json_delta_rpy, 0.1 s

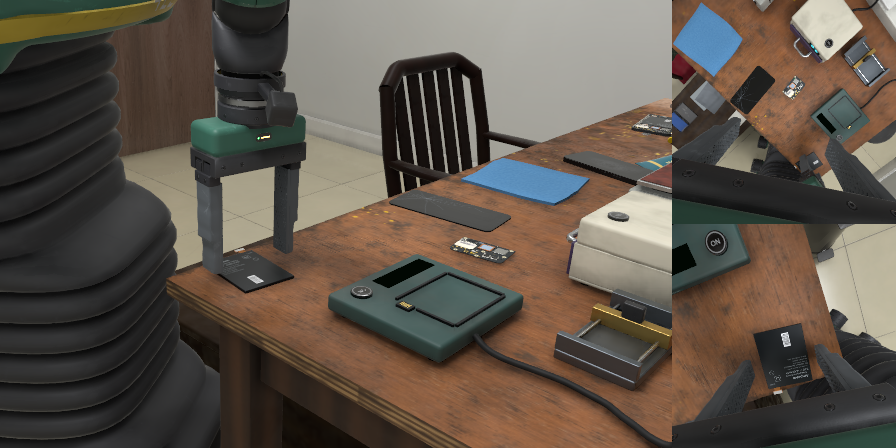R 306 -32 787, 0 0 -100, -66 -75 0, 79. L 513 111 1084, 0 0 -100, 0 -100 0, 110. Camera 491 -746 1121, -12 92 -38, 99 15 5

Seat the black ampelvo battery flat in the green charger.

{"right": {"position": {"x": 0.0, "y": 0.0, "z": -4.5}}}
